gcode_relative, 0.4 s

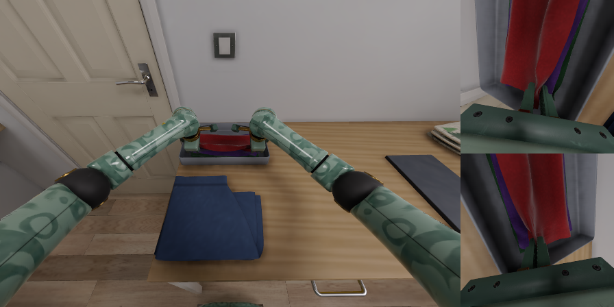R 682 -100 47, 45 1 -90, 89 1 45, 3. L 683 141 45, 43 1 -90, -90 1 -43, 12. Base. Head 0 46. Camera 180 0 517, 70 0 -72, 0 -100 0

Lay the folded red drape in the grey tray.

T1 G91 G1 X-4.4 Y-0.1 Z-1.7 A-0.5 B1.5 C-0.5 S24.5
T2 G91 G1 X-1.3 Y0.2 Z-0.6 A-0.5 B1.0 C0.5 S24.4
